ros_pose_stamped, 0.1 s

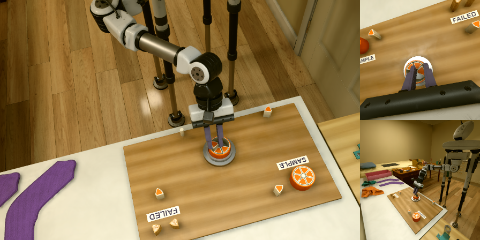R 733 -214 80, 47 -10 -88, -20 -98 1, 19. Camera 1145 -407 963, -50 13 -85, 37 92 -8
pose: {position: {x: 0.7335, y: -0.2137, z: 0.0800}, orientation: {x: 0.965, y: -0.095, z: 0.245, w: 0.027}}
gripper: {position: 0.0189}

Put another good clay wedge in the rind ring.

pose: {position: {x: 0.7352, y: -0.2161, z: 0.0713}, orientation: {x: 0.967, y: -0.058, z: 0.246, w: 0.018}}
gripper: {position: 0.0176}
